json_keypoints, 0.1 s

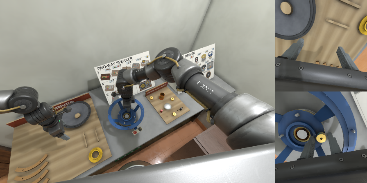R 525 -8 72, 0 0 -100, 99 -12 0, 34. L 398 354 132, 0 0 -100, -91 -42 0, 88. Base. Camera 125 -11 763, 61 -9 -79, -15 -99 0
{"right": {"points": [525.0, -7.7, 192.4, 498.4, -4.7, 72.4, 551.8, -11.2, 72.4]}, "left": {"points": [397.6, 353.2, 252.0, 349.0, 330.9, 131.8, 446.6, 376.4, 132.1]}, "base": [0.0, 0.0, 0.000]}

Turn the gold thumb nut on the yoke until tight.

{"right": {"points": [525.1, -7.7, 192.3, 500.8, -19.0, 72.3, 549.7, 3.2, 72.3]}, "left": {"points": [397.6, 353.1, 251.8, 349.1, 331.0, 131.6, 446.6, 376.5, 132.1]}}
